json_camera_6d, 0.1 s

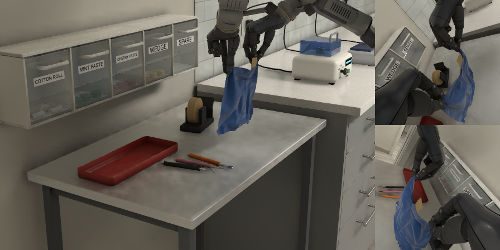R 193 -195 1673, -22 94 25, -93 -14 -33, 0, tips 15 40 125, 24 48 125, 7 49 126, -10 43 56, -22 41 51. L 110 -154 1550, 0 93 36, 14 35 -93, 0, tips 16 -41 126, 25 -50 126, 9 -50 127, -10 -43 56, -22 -42 51. Base. Camera 1443, -1 -95 -31
{"right": {"position": [0.193, -0.195, 1.673], "rotation": [0.278, 0.304, -0.911, -0.934, -0.135, -0.330], "gripper": 0.000, "thumb": [0.015, 0.040, 0.125], "index": [0.024, 0.048, 0.125], "middle": [0.007, 0.049, 0.126], "ring": [-0.010, 0.043, 0.056], "little": [-0.022, 0.041, 0.051]}, "left": {"position": [0.110, -0.154, 1.550], "rotation": [0.989, -0.056, 0.134, 0.145, 0.351, -0.925], "gripper": 0.000, "thumb": [0.016, -0.041, 0.126], "index": [0.025, -0.050, 0.126], "middle": [0.009, -0.050, 0.127], "ring": [-0.010, -0.043, 0.056], "little": [-0.022, -0.042, 0.051]}, "base": [0.000, 0.000, 0.000]}

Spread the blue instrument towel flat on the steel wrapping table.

{"right": {"position": [0.221, -0.188, 1.655], "rotation": [0.320, 0.297, -0.900, -0.938, -0.032, -0.344], "gripper": 0.000, "thumb": [0.017, 0.055, 0.119], "index": [0.022, 0.042, 0.122], "middle": [0.006, 0.041, 0.122], "ring": [-0.011, 0.042, 0.056], "little": [-0.021, 0.041, 0.052]}, "left": {"position": [0.138, -0.147, 1.533], "rotation": [0.992, -0.046, 0.119, 0.127, 0.358, -0.925], "gripper": 0.000, "thumb": [0.016, -0.058, 0.120], "index": [0.022, -0.041, 0.123], "middle": [0.006, -0.041, 0.122], "ring": [-0.010, -0.042, 0.056], "little": [-0.021, -0.041, 0.051]}, "base": [0.000, 0.000, 0.000]}
